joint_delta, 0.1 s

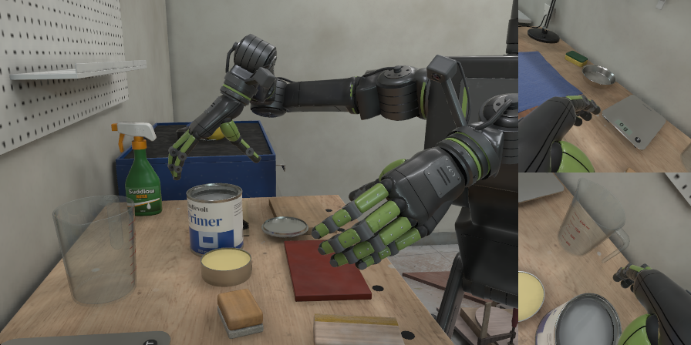R joints 64 79 -45 119 66 -99 62, 415 -408 161, -12 3 -99, 85 -52 -12, 96, tips 14 -31 112, 21 124 112, 4 124 113, -12 125 110, -29 119 91. L joints 88 28 -88 112 33 -57 136, 527 -79 185, 21 -80 -56, -97 -26 1, 96, tips 15 23 117, 22 -115 118, 4 -117 119, -13 -116 116, -28 -112 97. Torso joints 409. Camera 941 160 370, -72 -64 -27, -66 75 -1

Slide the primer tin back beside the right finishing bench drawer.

R512506476502500512504500t500500500i500500500m500500500r500500500l499502498 L499517505503507482492500t500500500i500500500m500499500r500500500l500499499 T504
